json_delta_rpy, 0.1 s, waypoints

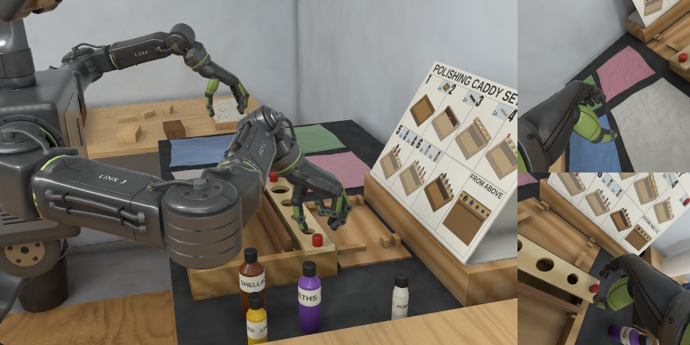R 518 -146 116, -2 -1 -100, 100 -2 -2, 40, tips 15 20 124, 23 75 126, 6 75 125, -10 40 66, -21 39 59. L 440 407 189, -1 0 -100, -100 0 1, 65, tips 15 -7 124, 21 -87 125, 4 -87 125, -13 -87 122, -28 -90 109. Base. Camera 244 -988 591, 18 91 -39, 98 -21 -5

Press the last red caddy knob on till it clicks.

{"right": {"position": {"x": 0.4, "y": 0.0, "z": -0.9}, "rotation": {"roll": -0.2, "pitch": 0.1, "yaw": 0.1}, "grip": 0.39, "thumb": {"thumb_x": 1.0, "thumb_y": 1.2, "thumb_z": 0.0}, "index": {"index_x": 0.0, "index_y": -2.3, "index_z": 0.0}, "middle": {"middle_x": 0.0, "middle_y": -2.6, "middle_z": -0.1}, "ring": {"ring_x": -0.3, "ring_y": -0.7, "ring_z": 0.9}, "little": {"little_x": -0.5, "little_y": -0.7, "little_z": 0.8}}, "left": {"position": {"x": -0.4, "y": 0.1, "z": 0.1}, "rotation": {"roll": -0.3, "pitch": 0.2, "yaw": 0.0}, "grip": 0.69, "thumb": {"thumb_x": 0.0, "thumb_y": 0.3, "thumb_z": -0.1}, "index": {"index_x": 0.0, "index_y": -0.3, "index_z": 0.0}, "middle": {"middle_x": 0.0, "middle_y": 0.1, "middle_z": 0.0}, "ring": {"ring_x": 0.0, "ring_y": -0.2, "ring_z": 0.0}, "little": {"little_x": 0.1, "little_y": 0.0, "little_z": 0.0}}, "base": {"forward": 0.0, "left": -0.2, "turn_left": 0.0}}
